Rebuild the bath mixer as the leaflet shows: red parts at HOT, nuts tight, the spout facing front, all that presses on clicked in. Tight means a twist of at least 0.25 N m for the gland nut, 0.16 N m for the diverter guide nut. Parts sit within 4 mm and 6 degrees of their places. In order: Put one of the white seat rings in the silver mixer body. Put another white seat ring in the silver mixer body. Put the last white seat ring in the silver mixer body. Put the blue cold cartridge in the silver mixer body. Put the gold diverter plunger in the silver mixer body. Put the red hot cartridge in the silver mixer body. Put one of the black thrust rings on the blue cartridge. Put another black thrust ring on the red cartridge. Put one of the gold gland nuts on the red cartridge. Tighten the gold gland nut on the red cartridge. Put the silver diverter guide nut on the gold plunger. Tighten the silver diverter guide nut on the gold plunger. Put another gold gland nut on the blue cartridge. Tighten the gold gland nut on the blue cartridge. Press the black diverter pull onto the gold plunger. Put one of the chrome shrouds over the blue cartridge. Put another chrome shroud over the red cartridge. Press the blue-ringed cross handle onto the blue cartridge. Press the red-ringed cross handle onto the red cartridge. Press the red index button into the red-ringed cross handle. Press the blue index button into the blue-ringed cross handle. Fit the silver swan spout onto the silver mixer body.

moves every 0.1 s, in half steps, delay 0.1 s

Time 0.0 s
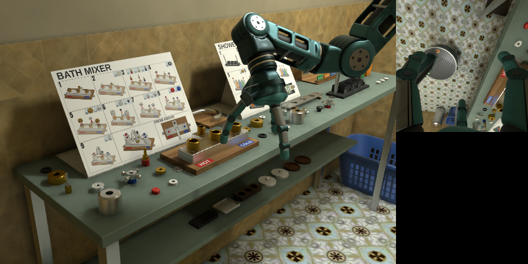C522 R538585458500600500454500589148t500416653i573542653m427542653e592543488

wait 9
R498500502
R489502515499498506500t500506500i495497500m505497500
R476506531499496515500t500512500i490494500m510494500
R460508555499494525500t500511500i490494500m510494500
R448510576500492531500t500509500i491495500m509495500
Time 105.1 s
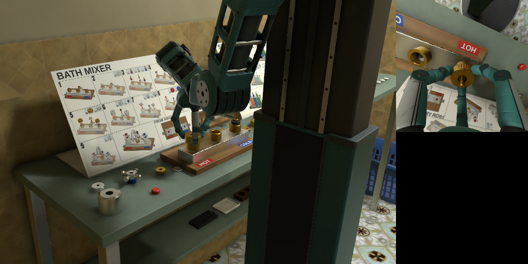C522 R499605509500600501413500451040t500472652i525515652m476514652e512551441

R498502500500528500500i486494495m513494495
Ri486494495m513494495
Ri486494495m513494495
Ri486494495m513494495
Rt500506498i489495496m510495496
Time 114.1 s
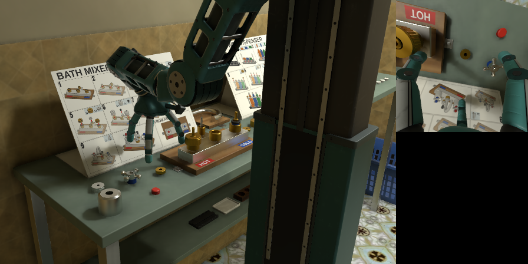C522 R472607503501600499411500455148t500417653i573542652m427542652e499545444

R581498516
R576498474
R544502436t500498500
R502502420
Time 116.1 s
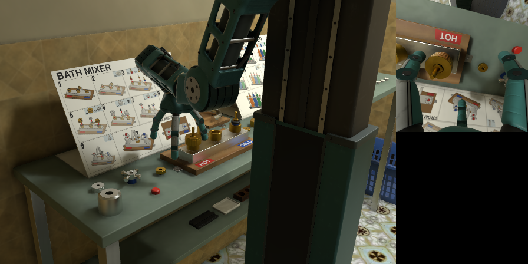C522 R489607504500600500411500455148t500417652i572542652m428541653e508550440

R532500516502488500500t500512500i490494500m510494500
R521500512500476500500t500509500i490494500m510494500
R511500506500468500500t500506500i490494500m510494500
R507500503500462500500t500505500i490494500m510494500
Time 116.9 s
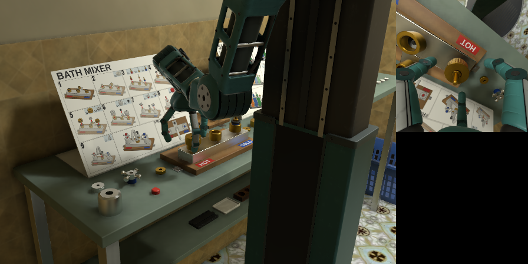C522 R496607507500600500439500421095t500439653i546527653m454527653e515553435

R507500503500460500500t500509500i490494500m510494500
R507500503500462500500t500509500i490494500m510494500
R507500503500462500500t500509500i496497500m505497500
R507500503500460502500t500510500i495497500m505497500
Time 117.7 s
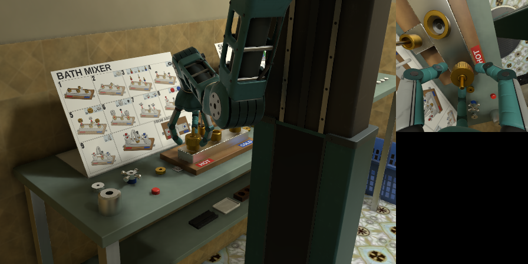C522 R498607509500600501491501400049t500462651i526515650m475515650e520555429

R504500501500476500500t500511498i490494497m510494497
R503498505502484500500t500495502i509505502m490506503
Ri509505502m490506502
Ri510506503m488507503
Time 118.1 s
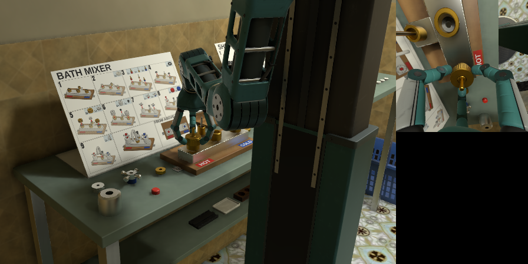C522 R499607509500600501504501400053t500465652i530518652m470517652e521555429

Ri504502501m496502501
Ri499500500m501499500
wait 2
R498500498
hold
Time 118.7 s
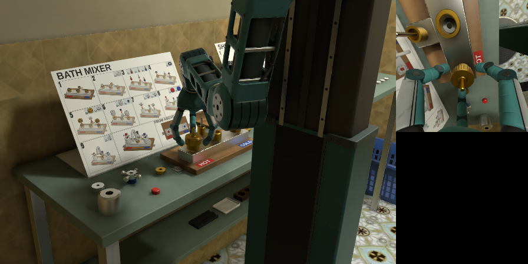C522 R499607509500600501503501400059t500463652i533519653m467519653e521555429

R498500498
hold
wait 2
Rt500504501i495497500m505497500
hold
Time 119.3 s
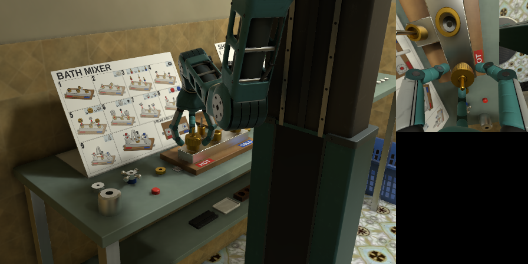C522 R498607509500600501504501400059t500463652i533519653m467519653e521556429

R502502500t500505500i495497500m505497500
Rt500506500i495497500m505497500
Rt500506500i495497500m505497500
Rt500506500i495497500m505497500
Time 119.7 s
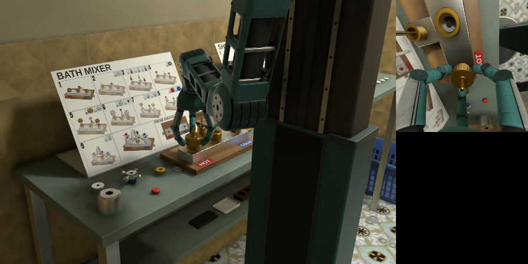C522 R499607509500600501503501400045t500470653i527516653m473515653e521556429

Rt500502499i498499499m502499499
Rt500510496i487492494m513492494
Rt500519491i476486487m524486487
Rt500525488i470483482m530483482
R500498500500508500500t500524489m529483483
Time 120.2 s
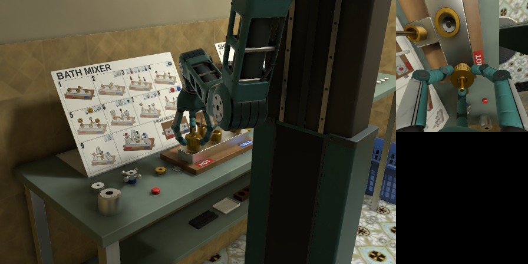C522 R499607509500600501503501400039t500473652i525514652m476514652e521556429

R500496500500522500500i471483483
R500496500500534500500
R500498500500538500500
R500496500500540502500
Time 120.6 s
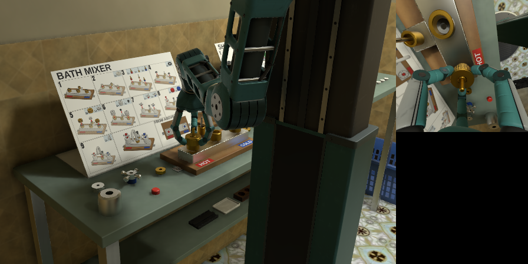C522 R499607509500600501486501401039t500473652i525514652m476514652e520555430

R500496500500540502500
R500498500500538500500
R500498500500538500500
R500496500500538500500
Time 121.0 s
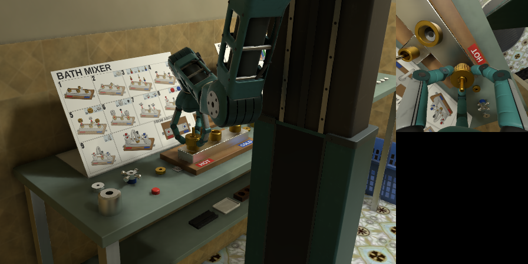C522 R499607509500600501459501409039t500473652i525514652m476514652e518554432

R500496500500538500500
R500498500498538500500
R500496500498540500500
R500496500500540500500
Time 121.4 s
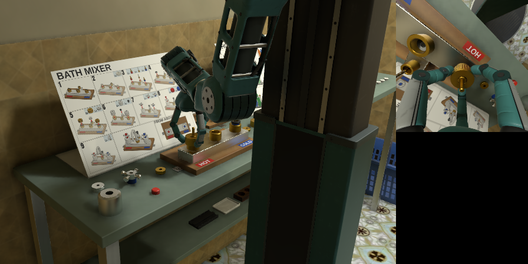C522 R499607509500600500436500423039t500473652i525514652m476514652e515553436

R500496500500538500500
R500496500500538500500
R500496500500538500500
R500496500500538500500
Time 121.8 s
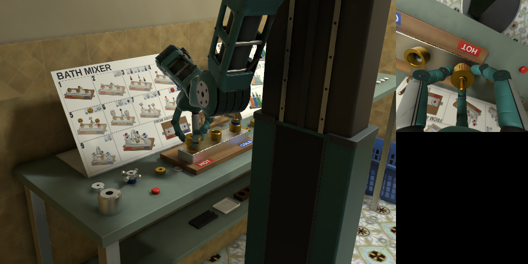C522 R499607509500600501417501444039t500473652i525514652m476514652e513551440

R500496500500538500500
R500496500500534500500
R500496500500526500500
R500496500500518502500
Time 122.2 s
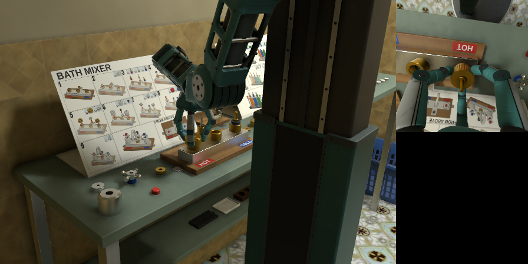C522 R499607509501600501406501466039t500473652i525514652m476514652e511549444

R500496500500514502500
R500496500500514500500
R500498498500516500500
R500498498500516500500
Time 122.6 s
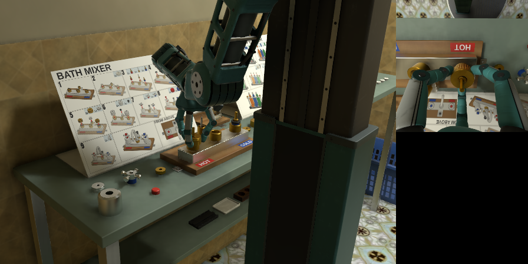C522 R499607509500600501403501475039t500473652i525514652m477513652e510548445

R500498498498514500500
R500500500500498500500
hold
Rm527485484
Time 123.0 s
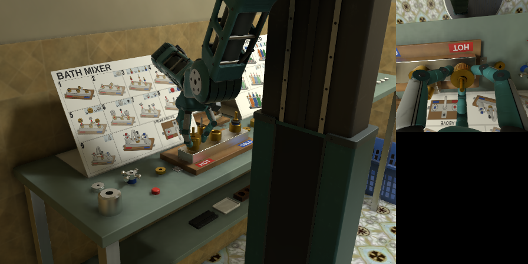C522 R499607509500600501403501477039t500473652i525514652m477513652e510548445

hold
hold
R500498500500514500500
R500498498500526500500
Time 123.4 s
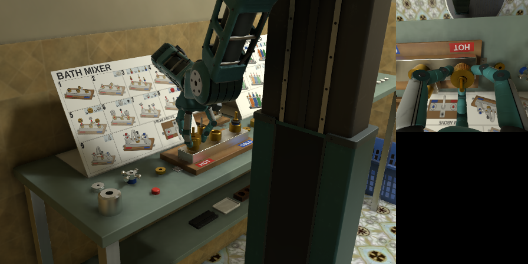C522 R499607509500600501402501480039t500473652i525514652m477513652e510548446

R500500498500522500500
hold
hold
Ri471482484
Ri471482484
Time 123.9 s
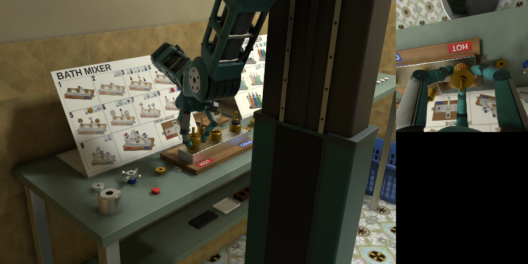C522 R499607509501600501401501488039t500472652i525515652m477513652e509547447

R500498498t500512496i485490494m515492494
Rt500499500i499500500m501500500
R500496498i501500500m499500500
Rt500499500i501501500m499501500
R502488500t500499499i501501499m499501499
R502472500t500498499i502501499m499501499
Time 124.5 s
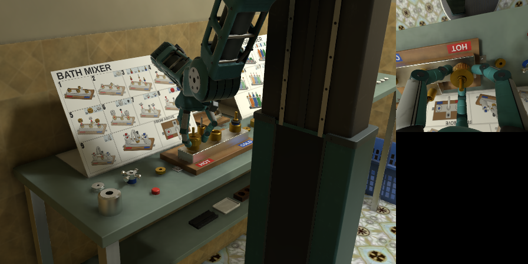C522 R499606509501600501401501489044t500469653i527515652m474515652e509547447

R498452498500496500500t500493500i506503500m493504500
R491436494500488500500
R486440491500472500500
R484462489500454500500t500499500m498501500
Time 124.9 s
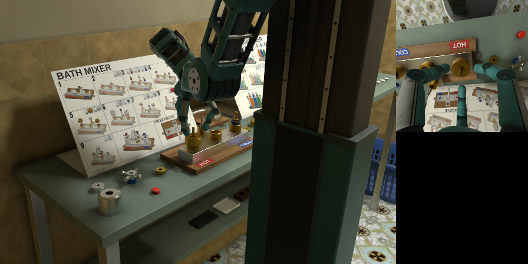C522 R497595508500600501402500480057t500463652i532518652m468518652e509548446

R484484489500442500500
R484494489500438500500
R486496491500436500500
R488498492500436500500
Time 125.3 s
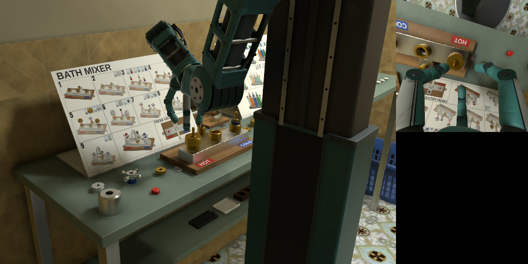C522 R494592506500600501420500440058t500463652i532519652m468519652e511551439

R488500492500436500500
R486500491500438500500
R486500491500438502500
R486500491500438502500
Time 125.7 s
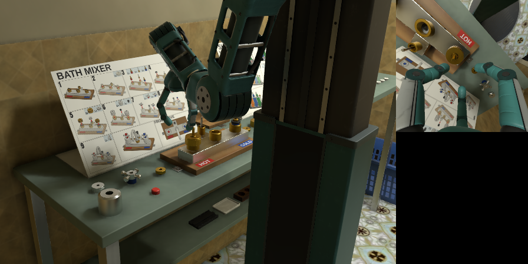C522 R491592504500600500455500411058t500463652i532519652m468519652e514554433

R486500491502440500500
R484500489502442500500
R474506481500450500500
R455512470498460500500
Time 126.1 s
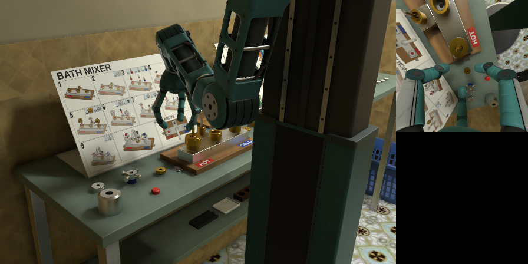C522 R487593502500600501494501400058t500463652i532519652m468519652e517555429

R434518458500468500500
R418524447500470500500
R411528440500468500500
R406530439498468500500
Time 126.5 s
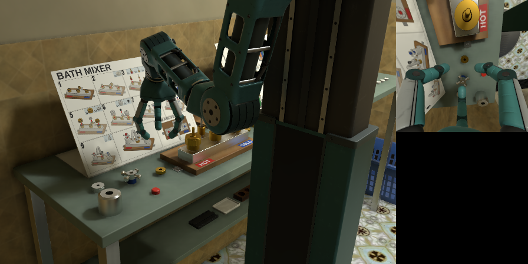C522 R471597491500600501518501402058t500463652i532519652m468519652e515556424

R407530441498468502500
R407530441498470502500
R420528449500486502500
R439522461500514500500
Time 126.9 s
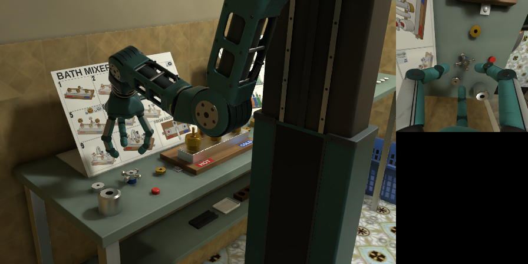C522 R452604479500600500536500407058t500463652i532519652m468519652e511555423

R460518475500540500500
R474512485500556502500
R484510489500562502500
R486508491498564500500
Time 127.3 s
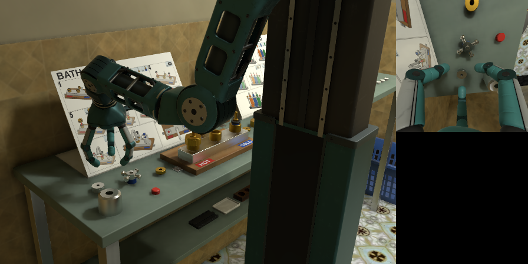C522 R446607475500600501502501400058t500463652i532519652m468519652e503553424

R488508492498564500500
R486508493500564500500
R486510493500564500500
R486512491500564500500
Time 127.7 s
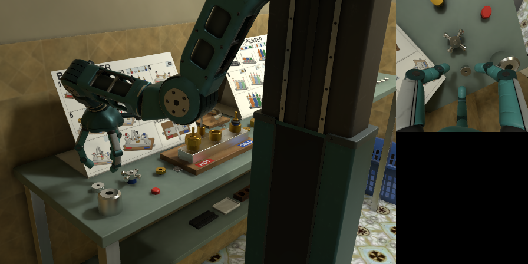C522 R443609473500600500457500410058t500463652i532519652m468519652e494549427

R486514491500562500500
R482520489500558500500
R482528489500548500500
R484538491500530500500
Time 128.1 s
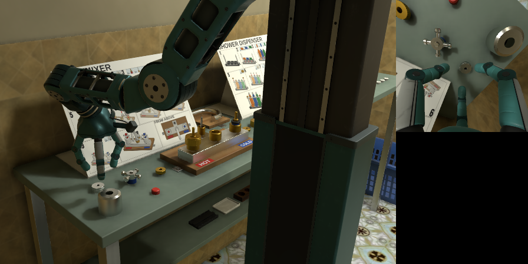C522 R440613471500600501424500435058t500463652i532519652m468519652e485543431

R489534494498514500500
R495520497
R500508498500502500500
hold
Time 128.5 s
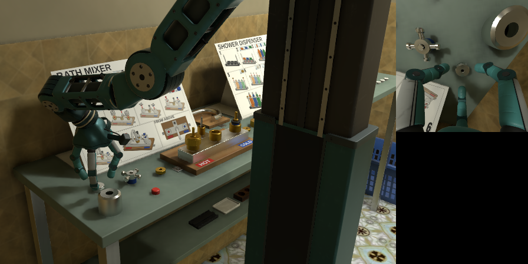C522 R438618470500600500420500440058t500463652i532519652m468519652e481541432

hold
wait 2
Rt500503500i498499500m502499500
Rt500505500i496498500m504498500
R500510500
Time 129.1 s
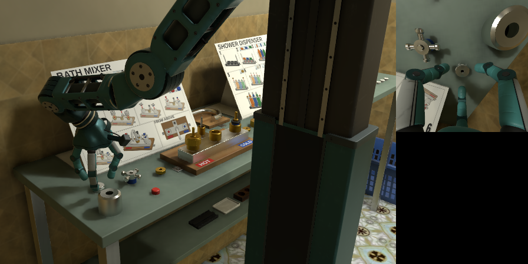C522 R438618470500600500420500440056t500464652i532518652m468518652e481541432

R500520500500498500500t500504500i496498500m504498500
R500524500t500503499i496497499m504498499
R500520500t500514495i482490493m517490493
R502512500t500502500i498499500m502499500
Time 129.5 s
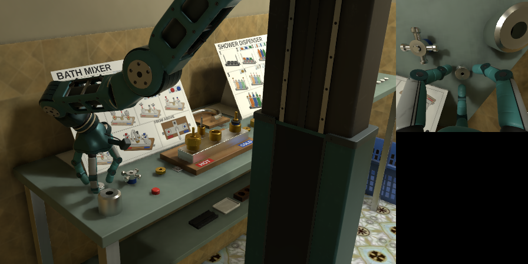C522 R438622470500600500421500439044t500470652i526515652m474515652e479539433

Rt500509497i489494496m511493496
Rt500493503i508505504m492504504
R500500500t500494502i506504502m494504502
Rt500493503i508505503m492505503
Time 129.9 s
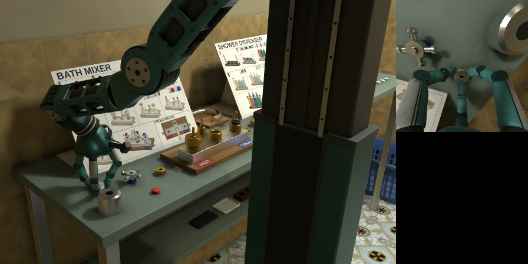C522 R439623470500600500420500439034t500473651i522512651m478512651e479539433

Rt500498501i503502501m497502501
hold
hold
Rt500506500i496497500m505497500
hold
